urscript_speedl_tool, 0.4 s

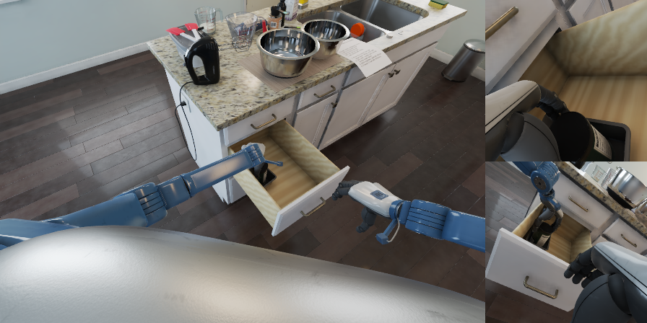R 384 782 344, -4 100 7, -40 -8 91, 112, tips 21 0 177, 30 133 178, 5 134 178, -18 133 173, -39 135 152. L 72 948 661, 0 100 0, -11 0 -99, 98, tips 21 -7 177, 34 -126 178, 9 -126 178, -14 -56 93, -30 -56 84. Camera 1076, 0 81 59, 100 0 0

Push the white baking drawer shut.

speedl(in_tool([0.000, 0.000, 0.000, 0.00, 0.00, 0.00]), a=5) # right
rq_move(45) # right
set_thumb([0.000, 0.000, 0.000]) # right
set_index([0.000, 0.000, 0.000]) # right
set_middle([0.000, 0.000, 0.000]) # right
set_ring([0.000, 0.000, 0.000]) # right
set_little([0.000, 0.000, 0.000]) # right
speedl(in_tool([0.000, -0.001, -0.076, 0.00, 0.00, 0.00]), a=5) # left
rq_move(71) # left
set_thumb([0.000, 0.000, 0.000]) # left
set_index([0.000, 0.000, 0.000]) # left
set_middle([0.000, 0.000, 0.000]) # left
set_ring([0.000, 0.000, 0.000]) # left
set_little([0.000, 0.000, 0.000]) # left
